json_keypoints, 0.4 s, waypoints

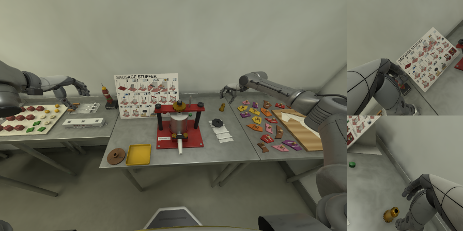R 780 -414 109, 0 1 -100, 87 50 1, 56, tips 13 15 134, 25 87 136, 7 87 135, -11 43 71. L 558 378 314, 17 -5 -98, -95 26 -17, 60, tips 12 -13 134, 25 -89 135, 7 -89 136, -11 -90 132. Base. Head -3 46. Camera 136 -5 635, 69 -4 -72, -5 -100 0
{"right": {"points": [779.9, -414.6, 229.3, 747.4, -432.4, 109.1, 813.0, -394.9, 109.5], "thumb": [12.7, 14.9, 134.1], "index": [25.2, 86.6, 135.8], "middle": [7.1, 86.8, 135.4], "ring": [-10.6, 43.3, 71.2]}, "left": {"points": [538.3, 383.6, 432.2, 520.3, 388.5, 307.1, 596.6, 367.8, 321.0], "thumb": [12.3, -12.5, 134.2], "index": [25.2, -89.2, 135.3], "middle": [6.6, -88.8, 135.7], "ring": [-11.3, -89.7, 131.8]}, "base": [0.0, 0.0, 0.000], "head": [-0.054, 0.803]}

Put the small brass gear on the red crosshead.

{"right": {"points": [779.7, -413.9, 212.1, 747.8, -432.4, 91.8, 813.7, -395.2, 92.4], "thumb": [12.6, 15.0, 134.1], "index": [25.2, 86.8, 135.8], "ring": [-10.6, 43.5, 70.9]}, "left": {"points": [538.0, 383.8, 432.2, 520.0, 388.7, 307.1, 596.3, 367.9, 321.0], "thumb": [12.3, -11.8, 134.2], "middle": [6.6, -89.5, 135.5], "ring": [-11.2, -89.9, 131.9]}, "base": [0.0, -0.1, 0.000]}
